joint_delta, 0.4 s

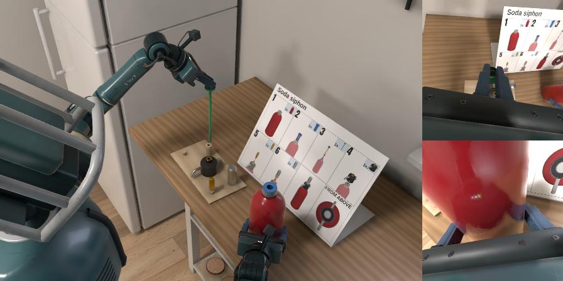R joints 48 3 -79 64 -137 7 6, 536 190 64, 47 82 -32, 87 -50 1, 91. L joints 9 62 29 103 -119 86 3, 468 548 319, 70 8 -71, 11 -99 0, 11. Torso joints 437. Base. Camera 210 -507 1075, 18 72 -67, 97 -24 0

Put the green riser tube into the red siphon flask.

R498499502499496501498489 L712571317528619543542489 B500500500
